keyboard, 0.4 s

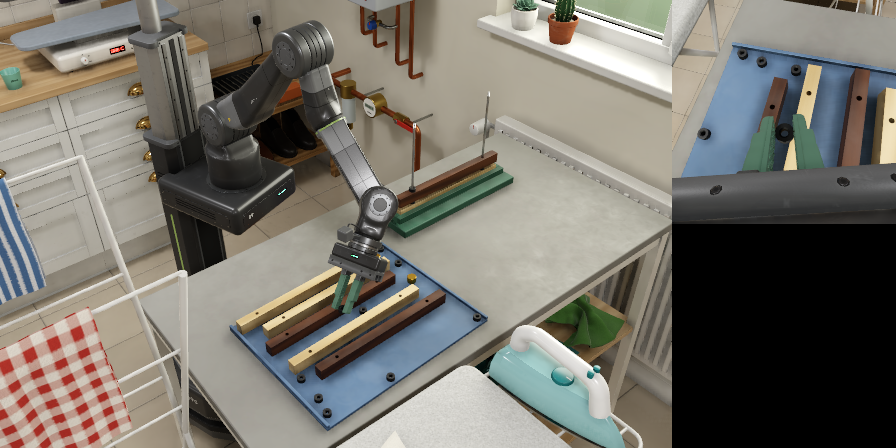R -28 1020 1069, -37 74 -56, -83 0 55, 17. Base. Camera 1146, -2 60 80, 100 4 0

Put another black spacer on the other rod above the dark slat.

> d50 r32 w78 q9 x17
